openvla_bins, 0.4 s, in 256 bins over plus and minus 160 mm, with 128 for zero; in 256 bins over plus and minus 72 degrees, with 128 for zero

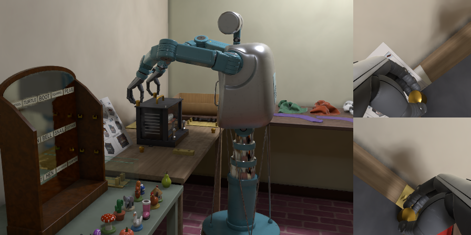R -135 -150 2478, 19 97 13, -91 12 40, 21, tips 15 28 124, 25 63 125, 7 65 125. L -214 -91 2216, 20 97 16, 96 -16 -25, 21, tips 16 -28 124, 24 -64 125, 6 -65 125. Base. Camera 644, 0 -98 -22

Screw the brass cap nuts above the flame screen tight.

129 128 129 128 206 146 16 128 128 128 128 128 128 128 128 128 128 128 128 127 206 145 15 128 128 128 128 128 128 128 128 128 128 128 128
